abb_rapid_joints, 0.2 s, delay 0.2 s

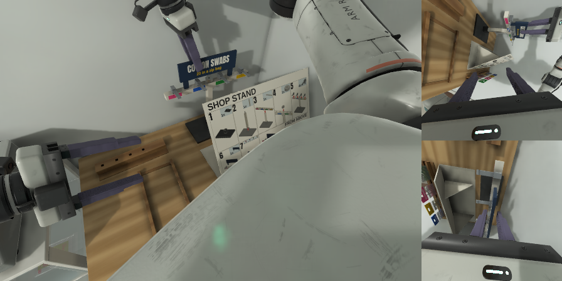R joints 113 39 -114 61 -86 102 -57, 552 -426 295, -9 -30 -95, 96 -29 0, 28. L joints 65 37 -75 107 117 -40 -124, 394 -94 251, -11 -92 -38, 24 -39 89, 85. Torso joints 390. Base. Head -46 50. Camera 124 -56 575, 45 -46 -76, -72 -70 0
T_ROB_R: MoveAbsJ [113.3,39.3,-113.8,60.9,-85.7,101.8,-56.9], vmax, fine, tool0;
T_ROB_R: g_MoveTo 28.0;
T_ROB_L: MoveAbsJ [64.9,36.8,-75.1,107.2,116.7,-39.8,-124.1], vmax, fine, tool0;
T_ROB_L: g_MoveTo 85.0;
Set_torso [390.1];
Set_base [0.0,0.0,0.0];
Set_head [-45.7,49.7];

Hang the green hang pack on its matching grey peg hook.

T_ROB_R: MoveAbsJ [116.8,38.0,-111.9,60.3,-84.0,105.7,-54.3], vmax, fine, tool0;
T_ROB_R: g_MoveTo 68.0;
T_ROB_L: MoveAbsJ [64.9,36.8,-75.2,107.2,116.6,-39.7,-124.0], vmax, fine, tool0;
